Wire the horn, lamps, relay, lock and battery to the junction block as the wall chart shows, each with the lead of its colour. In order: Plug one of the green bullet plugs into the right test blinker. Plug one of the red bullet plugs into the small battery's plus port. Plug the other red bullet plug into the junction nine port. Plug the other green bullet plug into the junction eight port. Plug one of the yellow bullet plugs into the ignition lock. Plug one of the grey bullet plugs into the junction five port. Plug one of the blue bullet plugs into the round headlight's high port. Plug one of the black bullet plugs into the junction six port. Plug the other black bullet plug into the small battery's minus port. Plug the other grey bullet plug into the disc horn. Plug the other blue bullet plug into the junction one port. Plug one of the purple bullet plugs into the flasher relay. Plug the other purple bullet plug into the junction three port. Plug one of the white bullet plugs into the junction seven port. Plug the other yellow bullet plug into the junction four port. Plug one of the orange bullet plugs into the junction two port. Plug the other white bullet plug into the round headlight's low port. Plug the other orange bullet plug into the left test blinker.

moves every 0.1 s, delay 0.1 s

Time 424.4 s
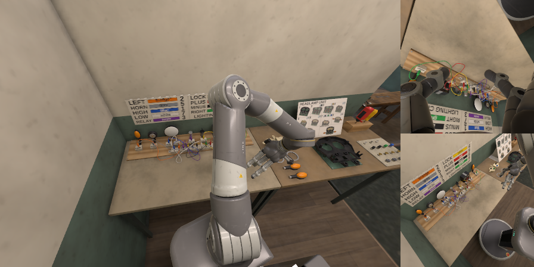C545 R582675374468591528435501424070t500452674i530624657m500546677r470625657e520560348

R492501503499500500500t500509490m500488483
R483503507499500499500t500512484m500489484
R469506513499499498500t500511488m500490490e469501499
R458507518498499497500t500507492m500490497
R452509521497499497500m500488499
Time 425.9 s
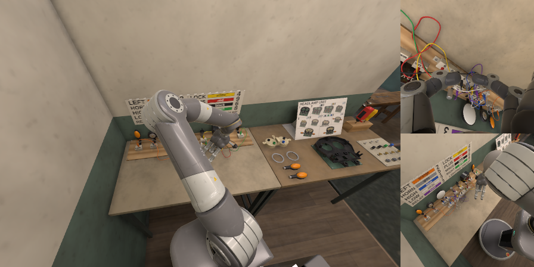C545 R519686401480596517439501421019t500477658i530624657m500519660r470625657e471566335

R451509521498499498500t500503499i500499501m500496498r500499500
R451509521498499498500t500502501i500501499m500502501r500502498e479517495
R451509521498499497500r500502499e480520496
R451511521498498497500e483520498
R453512521498498498500e486521501
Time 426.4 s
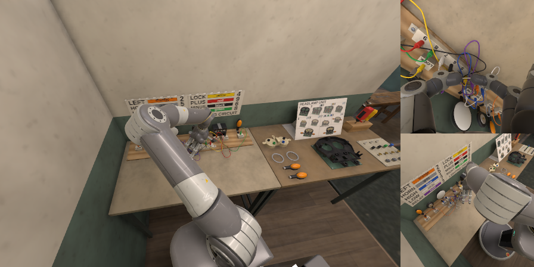C545 R492692413485598511441500420015t500479658i530623659m500517660r470625657e459575331

R460514518498499498500
R468516515
R478514510500499500500
R489511506500499500500
R496505503
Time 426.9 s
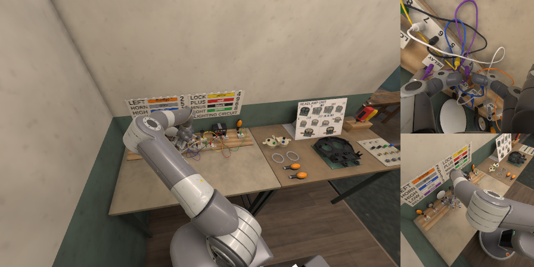C545 R472700422489599507442499418016t500479658i530623659m500518660r470625657e454586333

hold
hold
hold
R499506500
R497511500501500500500
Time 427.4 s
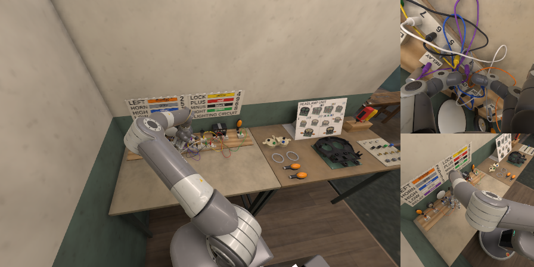C545 R470701423488599508443499418016t500479658i530623659m500518660r470625657e454587334

R497511500
R497508501
R498505502
R500504501
R500502500
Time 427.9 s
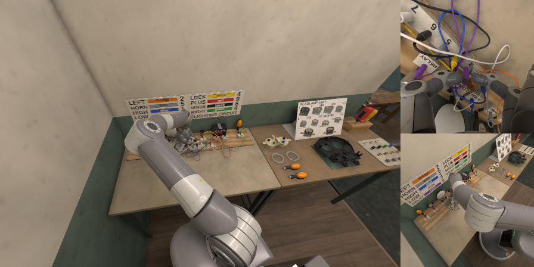C545 R469706424488599508443500418016t500479658i530623659m500518660r470625657e453590334

hold
Rt500505500i500502498m500496500
Rm500495500
Rt500505500m500495500
Rt500504500m500495500
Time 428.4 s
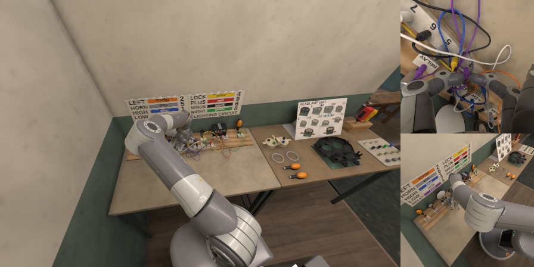C545 R469706424488599508443500418009t500482658i530622660m500515660r470625657e453591334

Rt500504500m500495500
Rt500504500m500495500
Rt500504500m500495500
Rt500505499m500495500
Rt500503498m500495497
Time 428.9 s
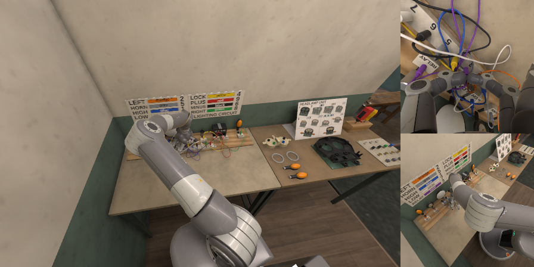C545 R469706424488599508443500418000t500486659i530622660m500509661r470625657e453591334

Rt500509494i500499500m500485491r500496503
Rt500515490i500496503m500477484r500493506
Rt500517488i500493506m500474481r500492507
Ri500494505r500492506
R500502501i500495503r500492506
R500504501i500496503r500492506
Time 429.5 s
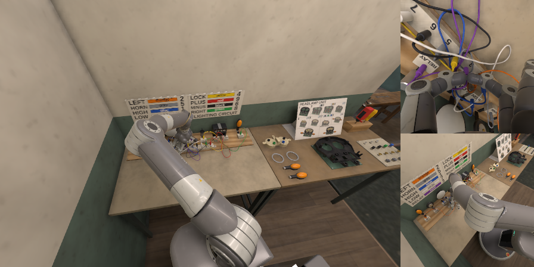C545 R469706424488599508443500418000t500487659i530613666m500509661r470617664e453591334

R501506500i500498502r500492505
R501508500r500492505
R501510500r500496503
R500513499i500498501r500495503
R500515499i500496502r500496502
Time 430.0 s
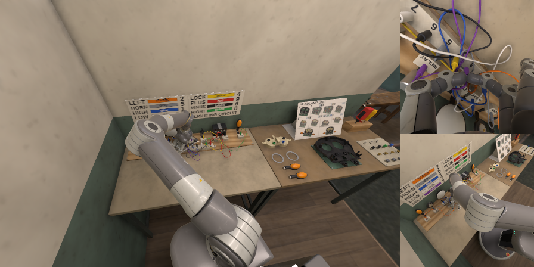C545 R469707424488599509443501418000t500487658i530608670m500510661r470606671e453591335

R500516499t500516490r500501499
R500516499i500496502m500473483
Ri500495502
hold
R500514499i500495502
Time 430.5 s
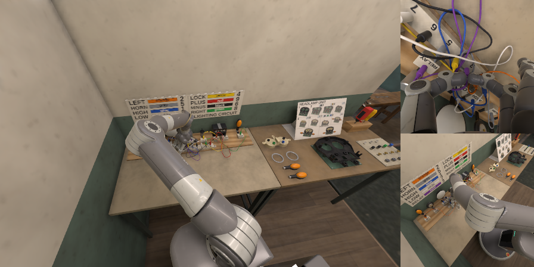C545 R469707425488599510443501418000t500487657i530601674m500511659r470602674e453591336

R499510500i500494502
R499506501
R500505501
hold
hold
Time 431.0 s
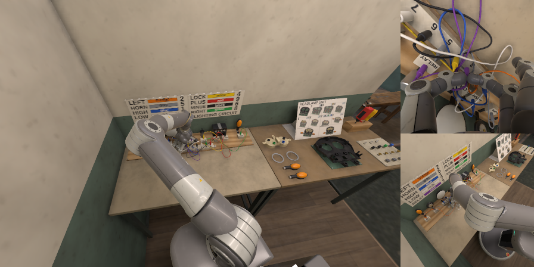C545 R469707424488599509443501418000t500487658i530594676m500510660r470603674e453591335

hold
R500508499
R500511498
R500514498
R500516498
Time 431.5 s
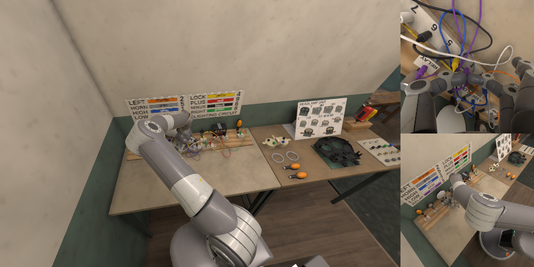C545 R469707425488599509442501418000t500487658i530594676m500510660r470603674e453591335

R500517497
R500519497
R500519497
hold
hold
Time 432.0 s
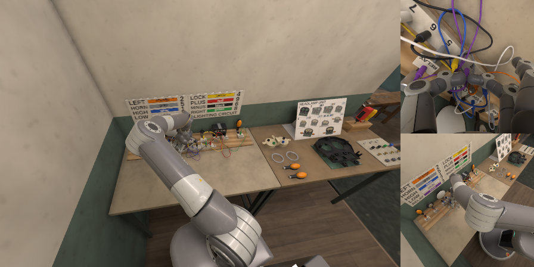C545 R469708425488599510442501418001t500486657i530594676m500510659r470603674e453591336

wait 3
R500514498
R500510498
R500506499
R500502500
hold
hold
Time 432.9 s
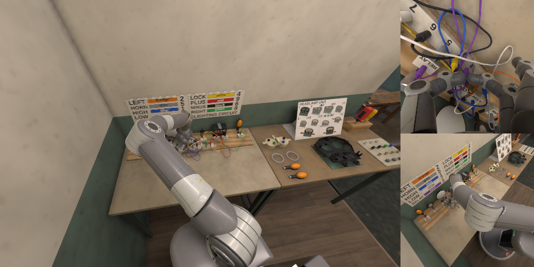C545 R469707424488599509443501418000t500486659i530594676m500509660r470603674e453591335

hold
R500500500500500500500
hold
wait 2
Rt500516489i500502500m500476483r500504498
Rt500509493i500512494m500486490r500509494
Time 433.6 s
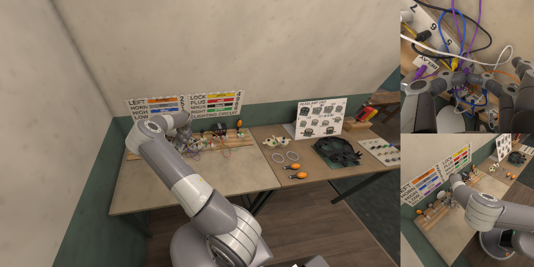C545 R469707424488599509443501418000t500486659i530594676m500509661r470603674e453591335

Rt500498498i500518490m500501497r500517488
Rt500493500i500522486m500509499r500512491
Rt500492500i500518488m500511500r500508493
Rt500492500m500510501r500505496
Rt500494499i500507494m500504500
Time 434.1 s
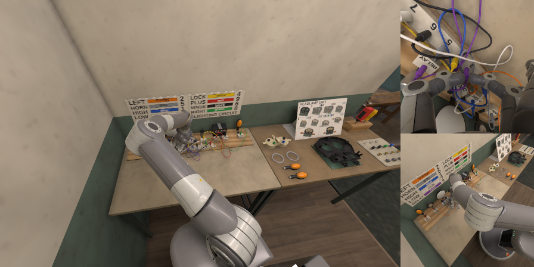C545 R469707424488599509443501418010t500482658i530617663m500515660r470615665e453591335

Ri500505496
R501499500t500497500m500499500r500505496
R502495499r500505496
R504488499499500500500t500499501
R507476500t500500501
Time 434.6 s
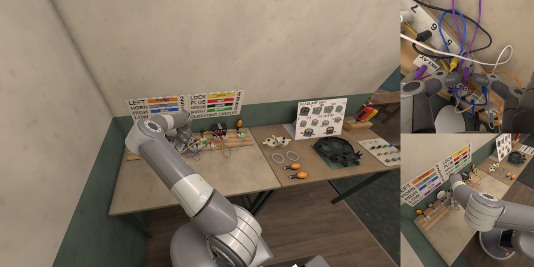C545 R469706424488599509443501418019t500477657i530625656m500519660r470622660e453590334

R514467500t500502500
R527465494501501501500
R539470488502501502500t500495500m500508500
R546479482502501503500t500486501m500516501
R549488479502501503500t500483507m500524513e514480498
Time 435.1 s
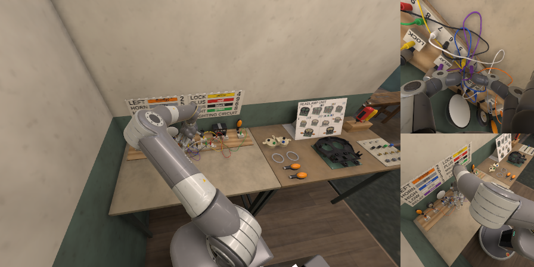C545 R481690421487599510442501419019t500477658i530625657m500520660r470625657e458578332

R550492478502501503500t500480516m500517515
R551493476502502503500
R552493476502502503500m500505506
R551493476502501502500
R550493477502501502500t500498502e522490509
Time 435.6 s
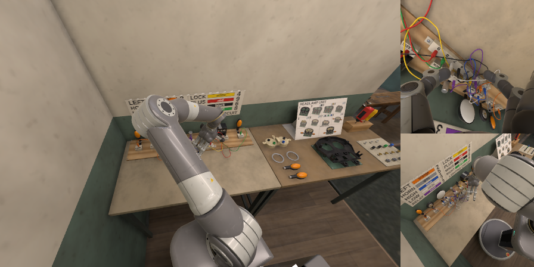C545 R509685408481597516440501420066t500454673i530625657m500543675r470625657e468566332

R550494477501502503500t500501500
R550494477501502503500t500501499
R551493477502501503500t500501499
R550493476502501503500
R550493476502502503500t500499500e533496513
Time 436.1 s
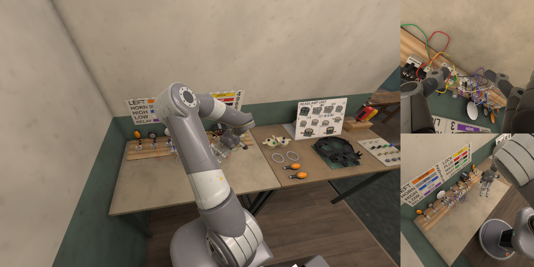C545 R537681395476595520438501422069t500453675i530625657m500546677r470625657e484560338

R551493477502502503500
R551494477502501503500
R550494477502501503500
R548494477502502502500
R542494480501501502500
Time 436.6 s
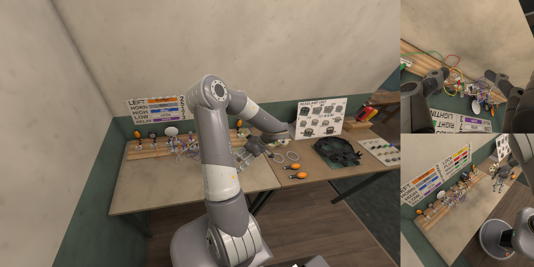C545 R565677382471592525436501423070t500452674i530625657m500546677r470625657e506558345

R534495484501501502500e529504507
R523497489
R513499494501501501500
R505499498
R501500500500500500500
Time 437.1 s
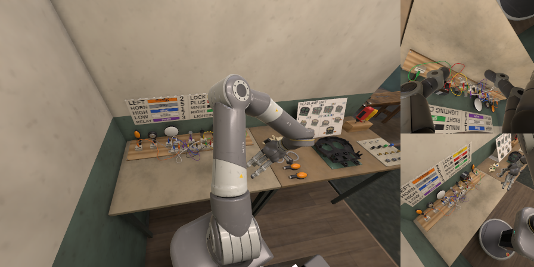C545 R582675374468590528434500425070t500452674i530625657m500546677r470625657e521559347

hold
R499500500
hold
hold
R500500500
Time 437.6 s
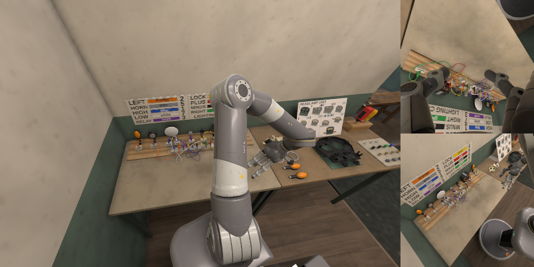C545 R582675374468590528434500425070t500452674i530625657m500546677r470625657e521559347

hold
hold
hold
hold
hold
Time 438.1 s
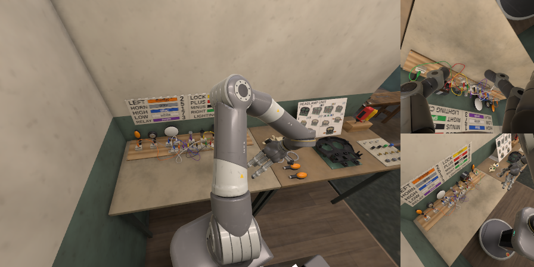C545 R582675374468590528434500425070t500452674i530625657m500546677r470625657e521559347

hold
hold
hold
hold
hold
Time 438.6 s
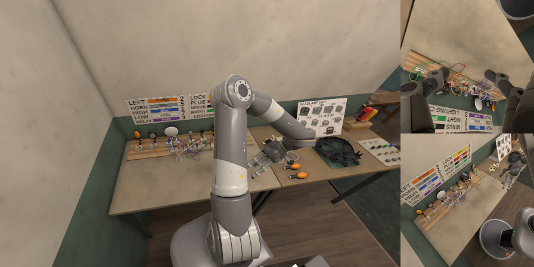C545 R582675374468590528434500425070t500452674i530625657m500546677r470625657e521559347

done
